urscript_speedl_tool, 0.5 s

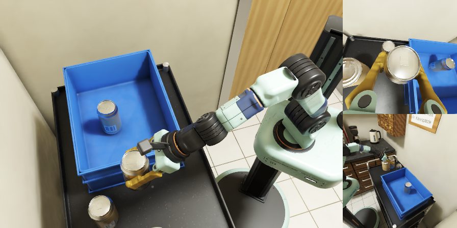R -92 677 311, -75 65 -8, -10 0 100, 62. Camera 1754, 0 82 57, 100 1 0

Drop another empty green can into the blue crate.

speedl(in_tool([0.026, 0.023, -0.018, -0.04, 0.00, 0.04]), a=5)
rq_move(107)
